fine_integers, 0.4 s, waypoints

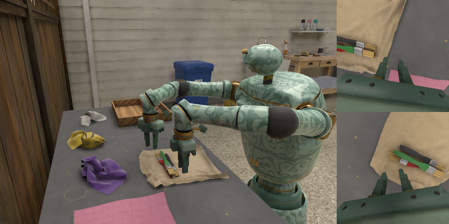R 647 -107 73, 0 1 -100, -58 81 1, 32. L 592 128 88, 0 0 -100, 2 100 0, 27. Base. Camera 886 816 563, -31 -89 -33, -94 33 0
64740,-10674,7253,-9636,29894,109,3169,59236,12807,8755,-254,-31377,-9,2748,0,0,0

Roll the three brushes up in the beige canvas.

67802,-11780,5113,-2698,31266,-3,2869,65680,9119,5683,-255,-31425,-17,2748,-4,6,-1
